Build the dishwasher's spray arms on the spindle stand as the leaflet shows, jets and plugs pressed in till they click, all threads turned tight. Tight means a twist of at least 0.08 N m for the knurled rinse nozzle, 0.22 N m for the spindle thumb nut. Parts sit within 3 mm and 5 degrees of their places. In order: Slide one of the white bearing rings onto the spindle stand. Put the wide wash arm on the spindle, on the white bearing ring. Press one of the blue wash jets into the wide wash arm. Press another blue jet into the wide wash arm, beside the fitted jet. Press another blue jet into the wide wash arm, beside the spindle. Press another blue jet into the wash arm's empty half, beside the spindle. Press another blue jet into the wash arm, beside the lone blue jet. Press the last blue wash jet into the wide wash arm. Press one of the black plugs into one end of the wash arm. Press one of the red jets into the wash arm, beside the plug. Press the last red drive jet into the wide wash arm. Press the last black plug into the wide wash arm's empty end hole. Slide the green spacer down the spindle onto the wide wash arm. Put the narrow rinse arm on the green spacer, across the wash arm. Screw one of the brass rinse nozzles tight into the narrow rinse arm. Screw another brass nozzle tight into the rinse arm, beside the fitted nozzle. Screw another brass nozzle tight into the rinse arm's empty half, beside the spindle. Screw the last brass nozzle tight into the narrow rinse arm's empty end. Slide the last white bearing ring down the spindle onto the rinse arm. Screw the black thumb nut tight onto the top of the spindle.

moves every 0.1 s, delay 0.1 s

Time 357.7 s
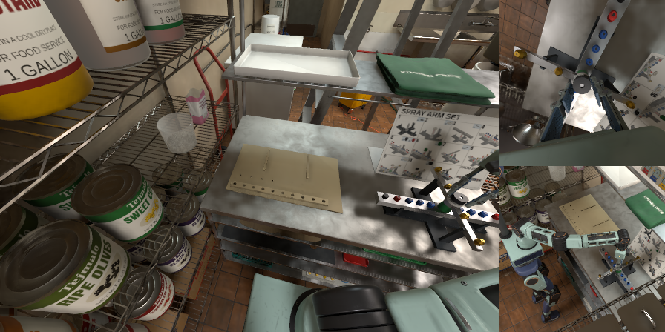C548 R678627335500600500454500589039e623557266

R500500500500500500490
R500500500500500500490
R500500500500512500500
R500500500500533500500
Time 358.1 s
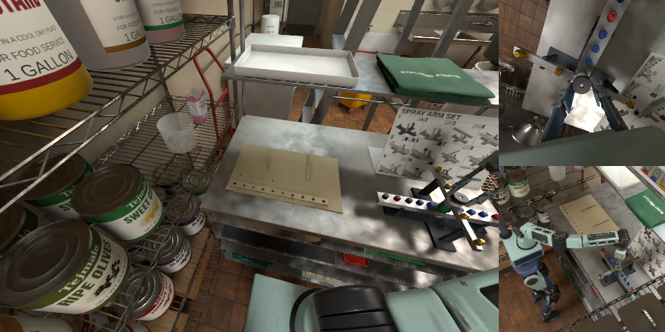C548 R678627335500600500454500589038e624557266

R500500500500547500500
R500500500500551500500e499496502
R500500500500552500500
R500500500500552500500
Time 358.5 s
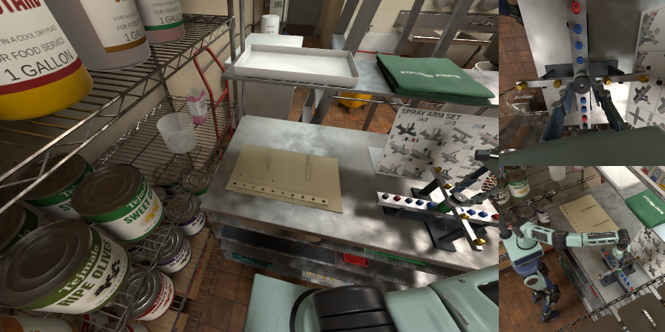C548 R678627335500600500514500599038e623555267

R500500500500552500500
R500500501500552500500e498496503
R500500501500552500500
R500500501500552500500
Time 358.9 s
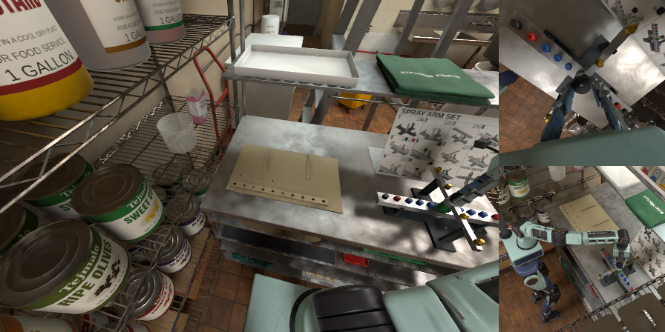C548 R678628335500600500581500559038e621552268

R501500501500552500500
R501500501500552500500e497496503
R501500501500552500500
R501500501501551500500
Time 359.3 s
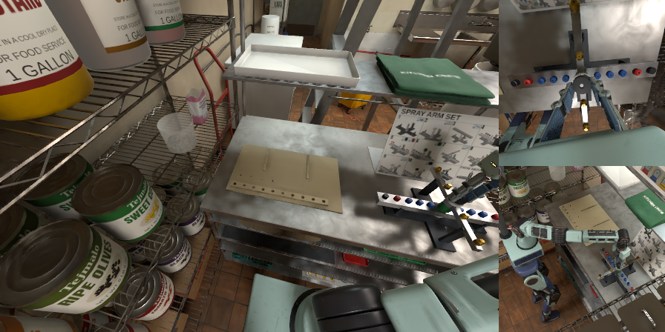C548 R678628335500600499598500483038e620549270

R501500501501552500500
R501500501500552500500e497496504
R502500501500553500500
R502500501501552500500
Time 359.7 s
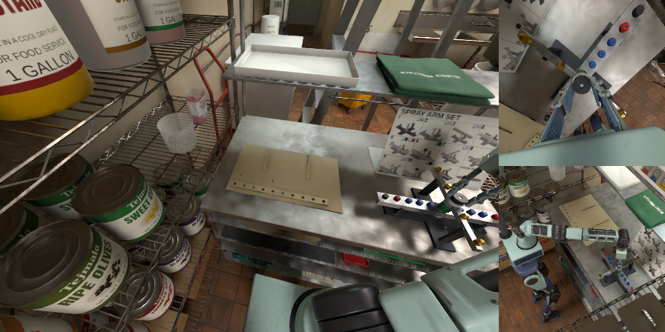C548 R678628335500600499557499418038e618547272

R502500501500552499500
R502500501500552499500e496495504
R502500500500553499500
R502500500500552500500
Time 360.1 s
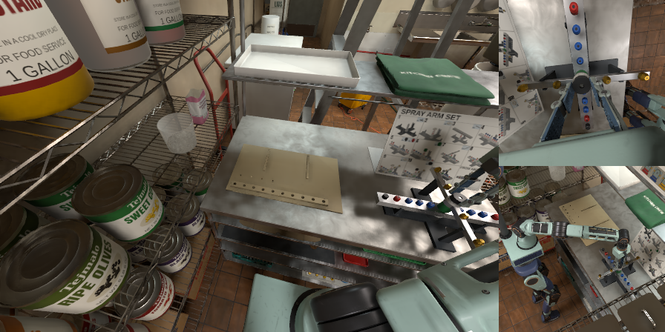C548 R678628335499600499481499402038e617545274

R502500500500552499500
R501500500500552499500
R502500500500552500500e496497505
R501500500500552500500
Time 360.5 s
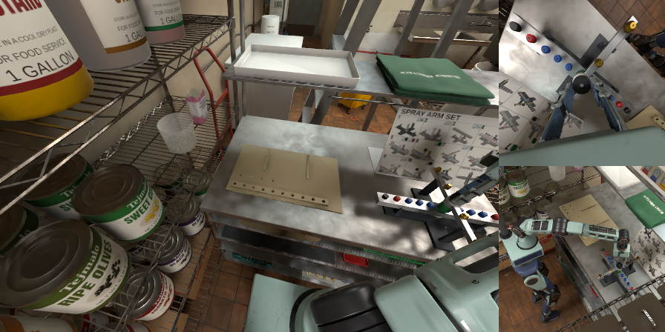C548 R678628335499600500417500444038e614542277

R501500499500551500500
R501500500499552500500
R501500500499541500500e497499505
R501500500500520500500
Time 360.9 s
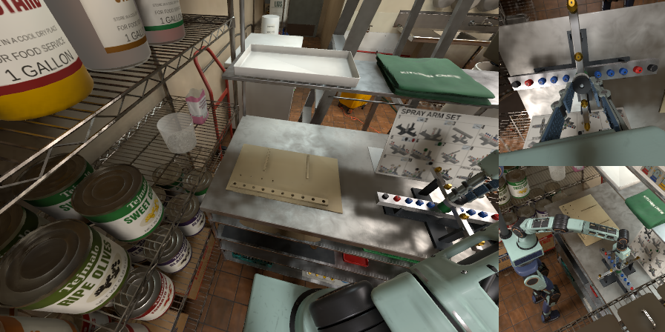C548 R678628335500600500402500520038e612540280

hold
hold
R501500500500499500510
R501500500500499500508
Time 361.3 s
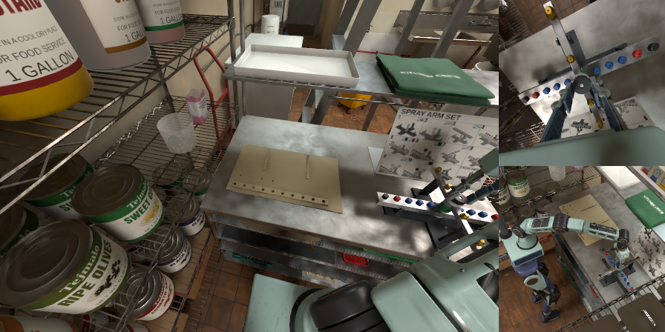C548 R678628335500600500407500537038e612540280

hold
hold
R499501500500496500500
R499501500500478500500
